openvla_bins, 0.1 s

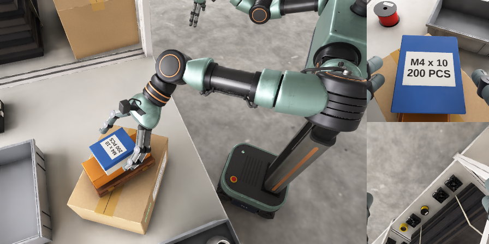R 78 -549 1323, -5 55 83, -40 75 -52, 126, tips 0 -75 146, 12 74 147, -12 74 147. L -158 58 616, -61 74 28, -62 -67 41, 104, tips 0 61 146, 12 -60 147, -12 -60 147. Camera 1958, 5 -55 -83

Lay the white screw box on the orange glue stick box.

128 128 128 128 128 128 255 128 128 128 128 128 128 128 128 128 138 117 124 128 128 128 255 128 128 128 128 127 128 128 127 128
